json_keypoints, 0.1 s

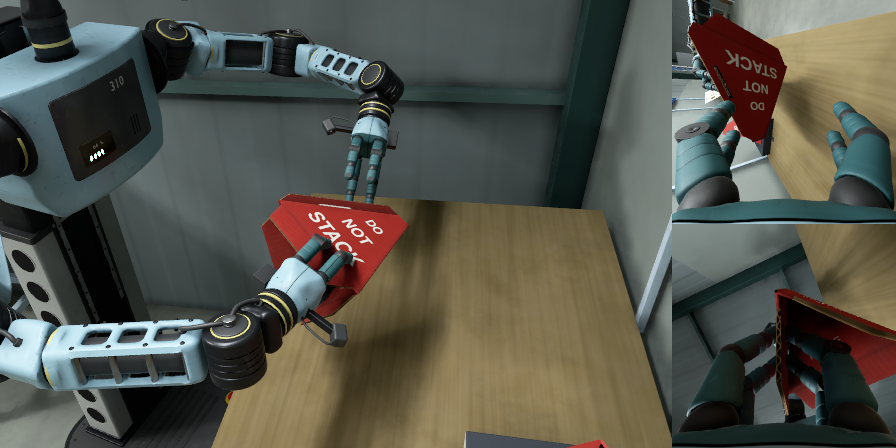R 575 -90 237, 10 99 -11, -38 -6 -92, 0, tips 19 -7 130, 19 6 130, -19 7 130, -19 -5 130. L 522 137 197, 13 -84 -52, -25 48 -84, 102, tips 19 59 131, 19 -59 131, -19 -60 131, -19 59 131. Base. Camera 863 -663 761, -35 72 -59, 91 41 -5
{"right": {"points": [563.2, -208.5, 249.9, 579.2, -89.2, 245.8, 571.6, -90.5, 227.4], "thumb": [18.6, -6.6, 130.0], "index": [18.6, 6.0, 129.9], "middle": [-18.6, 7.4, 130.4], "ring": [-18.6, -5.2, 130.2]}, "left": {"points": [506.8, 238.1, 259.7, 507.2, 166.2, 145.9, 537.2, 107.4, 248.6], "thumb": [18.7, 59.3, 131.2], "index": [18.6, -58.9, 131.1], "middle": [-18.6, -59.7, 131.1], "ring": [-18.6, 59.3, 131.2]}, "base": [0.0, 0.0, 0.000]}

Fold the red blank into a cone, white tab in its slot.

{"right": {"points": [570.3, -213.1, 244.9, 571.9, -92.7, 244.9, 567.2, -94.3, 225.5], "thumb": [18.7, 13.7, 118.4], "index": [18.6, -23.5, 108.9], "middle": [-18.6, -24.1, 108.9], "ring": [-18.6, 21.8, 111.9]}, "left": {"points": [528.0, 232.0, 254.4, 507.8, 147.4, 151.5, 558.6, 100.8, 253.1], "thumb": [18.7, 59.5, 131.3], "index": [18.6, -59.5, 130.9], "middle": [-18.6, -60.5, 131.1], "ring": [-18.6, 59.3, 131.3]}, "base": [-0.1, -0.1, 0.000]}
